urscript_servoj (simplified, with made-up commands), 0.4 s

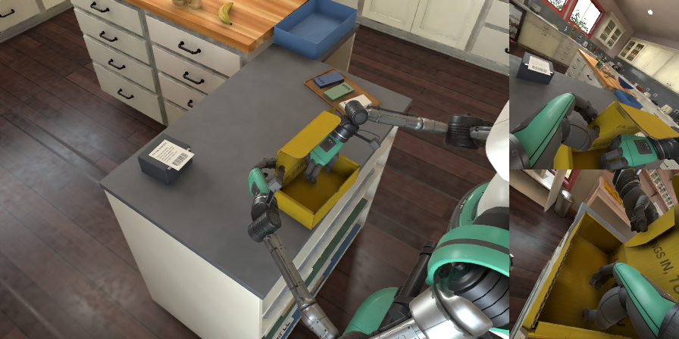R joints 40 34 -39 99 66 -72 -36, 493 -81 878, 7 -1 -100, 30 95 1, 44, tips 14 16 124, 24 76 125, 6 74 126, -10 40 66, -21 39 60. L joints 30 36 -26 97 94 -40 28, 550 62 1006, -6 -96 -28, -100 8 -3, 2, tips 14 -42 121, 22 -58 124, 5 -59 123, -10 -42 56, -22 -42 51. Torso joints 278. Base. Camera 157 704 1871, 39 -52 -76, -80 -59 0
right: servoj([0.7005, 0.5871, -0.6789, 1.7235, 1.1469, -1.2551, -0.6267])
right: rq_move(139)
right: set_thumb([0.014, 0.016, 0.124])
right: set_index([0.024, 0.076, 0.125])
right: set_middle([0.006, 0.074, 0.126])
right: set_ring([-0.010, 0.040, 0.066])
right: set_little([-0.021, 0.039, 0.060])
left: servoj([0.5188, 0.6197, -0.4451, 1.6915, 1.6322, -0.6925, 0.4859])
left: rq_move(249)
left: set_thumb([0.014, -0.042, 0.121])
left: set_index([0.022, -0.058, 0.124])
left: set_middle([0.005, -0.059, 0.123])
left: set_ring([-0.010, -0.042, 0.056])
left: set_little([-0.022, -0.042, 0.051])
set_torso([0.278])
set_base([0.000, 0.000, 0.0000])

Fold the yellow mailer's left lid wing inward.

right: servoj([0.6763, 0.5777, -0.6925, 1.6811, 1.1447, -1.2256, -0.6617])
right: rq_move(180)
right: set_thumb([0.019, 0.031, 0.123])
right: set_index([0.024, 0.078, 0.127])
right: set_little([-0.022, 0.039, 0.060])
left: servoj([0.5144, 0.6210, -0.4460, 1.6954, 1.6354, -0.6962, 0.4857])
left: rq_move(212)
left: set_thumb([0.015, -0.031, 0.122])
left: set_index([0.023, -0.067, 0.124])
left: set_middle([0.005, -0.067, 0.123])
left: set_ring([-0.010, -0.041, 0.058])
left: set_little([-0.022, -0.042, 0.052])
set_torso([0.276])
set_base([0.000, 0.000, 0.0002])
